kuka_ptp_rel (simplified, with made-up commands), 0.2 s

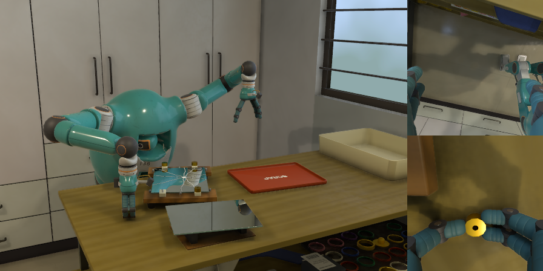R joints 109 81 -79 87 -82 84 -120, 572 -361 1, 0 -1 -100, 87 -50 1, 16, tips 0 -18 129, 12 15 130, -12 15 131. L joints 127 137 -70 127 -61 109 -66, 270 450 171, -1 0 -100, 0 -100 0, 126, tips 0 75 145, 12 -74 147, -12 -74 147. Torso joints 341. Base. Camera 1816 -1011 640, -76 59 -26, 61 79 0

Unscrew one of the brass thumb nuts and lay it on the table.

R: PTP_REL {A1 -0.02, A2 -0.03, A3 -0.01, A4 -0.06, A5 0.00, A6 -0.02, A7 -0.03}
R: GRIP(17.8)
R: SET_thumb({thumb_x 0.0, thumb_y -3.9, thumb_z 1.1})
R: SET_index({index_x 0.0, index_y 4.3, index_z 1.3})
R: SET_middle({middle_x 0.0, middle_y 5.4, middle_z 1.6})
